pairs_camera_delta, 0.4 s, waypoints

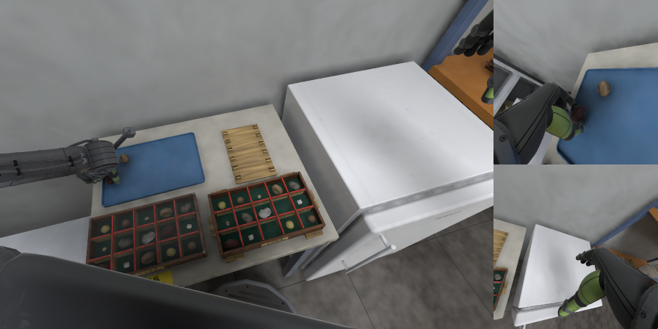R 345 -143 355, 0 56 83, 20 -81 55, 96, tips 15 -12 123, 21 106 124, 4 106 125, -13 107 122, -28 104 102. L -421 43 738, 0 56 83, 90 36 -25, 14, tips 15 -26 124, 16 -66 125, 6 -44 72, -10 -40 64, -21 -39 58. Base. Head 12 56. Camera 659, 0 -56 -83

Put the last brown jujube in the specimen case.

L: position x=+0 y=-3 z=-4 grip=-2 thumb thumb_x=+0 thumb_y=-1 thumb_z=+1 index index_x=+0 index_y=+1 index_z=+0 middle middle_x=+0 middle_y=+0 middle_z=-2 ring ring_x=+0 ring_y=-1 ring_z=-2 little little_x=+0 little_y=+0 little_z=-1 | base forward=+0 left=+0 turn_left=+0.0
